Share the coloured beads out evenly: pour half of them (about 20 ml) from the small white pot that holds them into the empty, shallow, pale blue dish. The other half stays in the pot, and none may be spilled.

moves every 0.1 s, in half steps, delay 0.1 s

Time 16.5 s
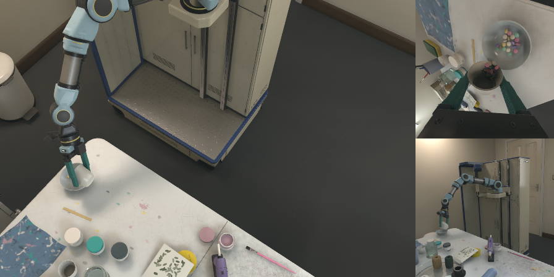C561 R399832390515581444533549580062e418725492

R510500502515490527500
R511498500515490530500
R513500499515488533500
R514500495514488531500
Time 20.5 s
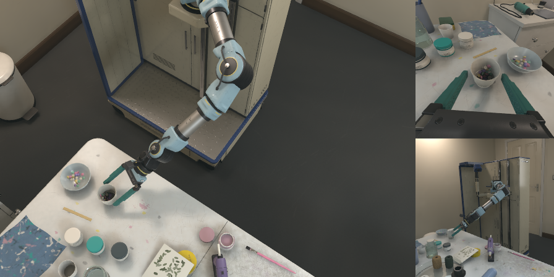C561 R422838381427553457450500586080e526758456

R549436531
R539442523
R527454516
R517468512
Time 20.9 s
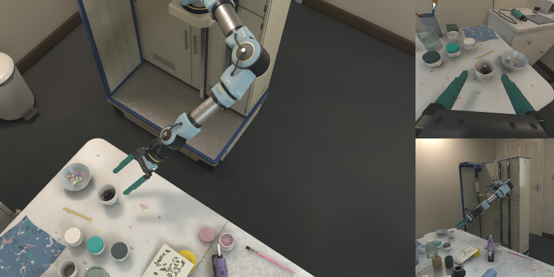C561 R431825387427553457450500586080e537746460

R510480507
hold
hold
hold
hold
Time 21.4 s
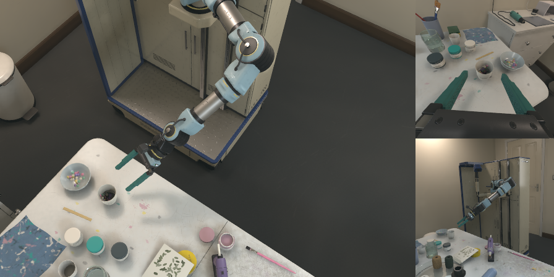C561 R433822388426553457450500587080e540741461

hold
R497498500
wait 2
R499498501
hold
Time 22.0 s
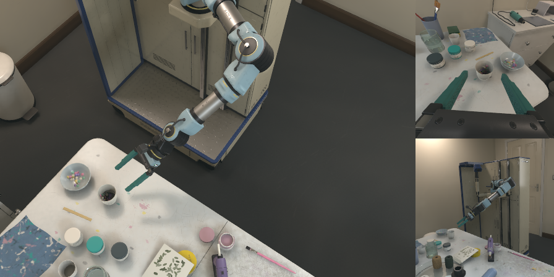C561 R433822388426553457450500587080e540742461

hold
hold
hold
hold
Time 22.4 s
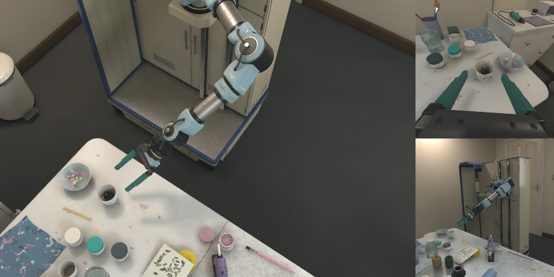C561 R433822388426553457450500587080e540741461

hold
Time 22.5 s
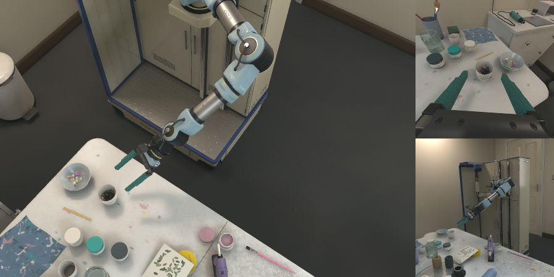C561 R433822388426553457450500587080e540741461

hold
hold
hold
hold
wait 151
done
